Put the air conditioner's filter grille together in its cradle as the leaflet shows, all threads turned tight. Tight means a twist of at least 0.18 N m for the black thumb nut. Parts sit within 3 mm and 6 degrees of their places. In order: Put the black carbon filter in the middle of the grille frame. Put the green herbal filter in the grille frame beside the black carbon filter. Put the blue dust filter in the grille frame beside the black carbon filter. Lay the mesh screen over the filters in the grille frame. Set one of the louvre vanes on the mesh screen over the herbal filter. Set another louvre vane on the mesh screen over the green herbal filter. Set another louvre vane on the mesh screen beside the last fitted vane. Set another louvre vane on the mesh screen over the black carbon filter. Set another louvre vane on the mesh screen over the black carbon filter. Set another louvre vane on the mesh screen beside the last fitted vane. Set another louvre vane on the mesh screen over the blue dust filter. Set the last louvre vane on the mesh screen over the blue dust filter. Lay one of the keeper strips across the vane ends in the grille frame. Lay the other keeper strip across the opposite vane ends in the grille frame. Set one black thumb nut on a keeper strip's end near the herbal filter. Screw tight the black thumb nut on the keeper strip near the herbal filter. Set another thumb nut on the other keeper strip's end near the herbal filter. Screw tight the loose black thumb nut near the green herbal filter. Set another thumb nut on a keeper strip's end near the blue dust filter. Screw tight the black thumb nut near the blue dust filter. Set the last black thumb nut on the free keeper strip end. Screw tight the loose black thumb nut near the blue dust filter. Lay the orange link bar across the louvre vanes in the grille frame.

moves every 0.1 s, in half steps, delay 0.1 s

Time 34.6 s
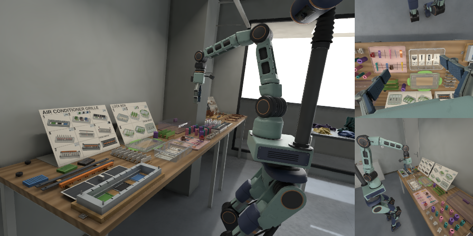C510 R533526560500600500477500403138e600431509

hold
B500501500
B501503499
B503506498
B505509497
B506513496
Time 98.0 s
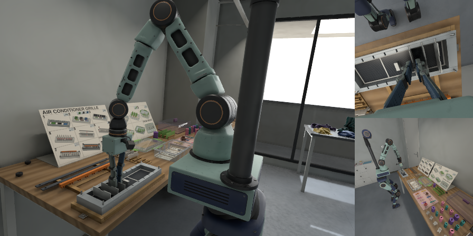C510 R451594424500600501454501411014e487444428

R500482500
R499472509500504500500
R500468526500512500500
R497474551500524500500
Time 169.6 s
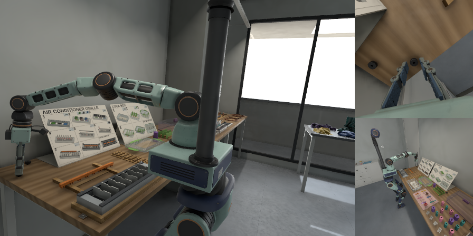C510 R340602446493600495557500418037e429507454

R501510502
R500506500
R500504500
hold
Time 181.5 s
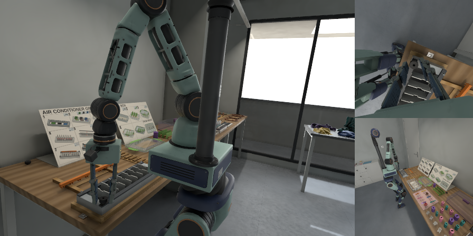C510 R449591393500600500404500472036e473439413

R500500500500384500500
R500500500500384500500
R500500500500386500500
R500500500500384500500
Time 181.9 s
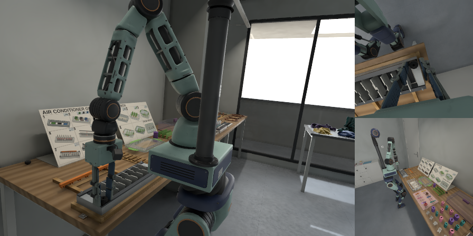C510 R449591393500600500461500408036e470440419

R500500500500386500500e479510537
R500500500500386500500
R500502500500384500500
R500502500500382500500
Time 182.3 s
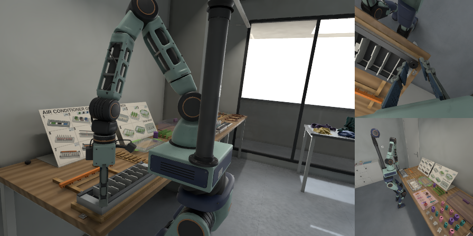C510 R449591393500600500545500411036e466442427

R500500500500382500500
R498500501501386502500e478518542
R500500500500384500500
R500500500500382500500
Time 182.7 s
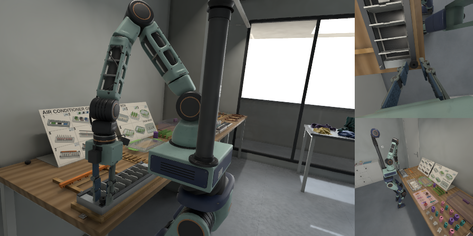C510 R449591393500600500598500479036e461445435

R500500500500384500500
R500500500500386500500
R500500500500384500500
R500500500501384502500
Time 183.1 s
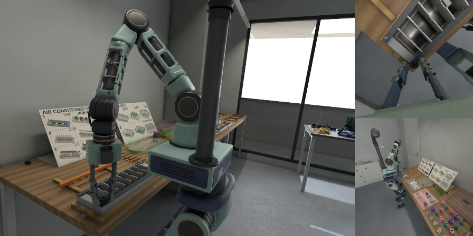C510 R449591393500600500578500562036e457450444

R500500500501384502500e480528534
R500500500500382500500
R500502500500388500500
R500502500500410500500
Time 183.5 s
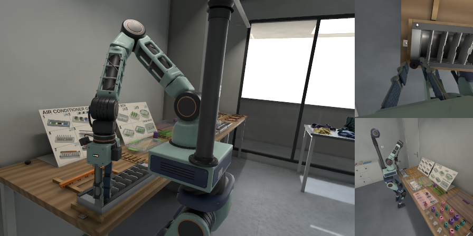C510 R449591393500600500503500600036e452456452

R500500500500434500464
R500500500500464500500
R500500500
hold
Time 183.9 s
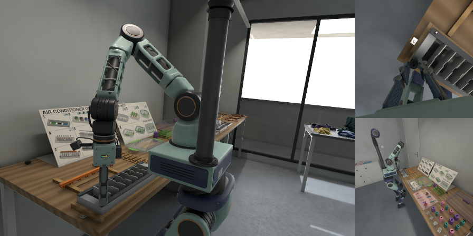C510 R449591393500600500462500592025e451459455

hold
hold
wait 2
R500500500500524500500
R500500500500554500500e505490491
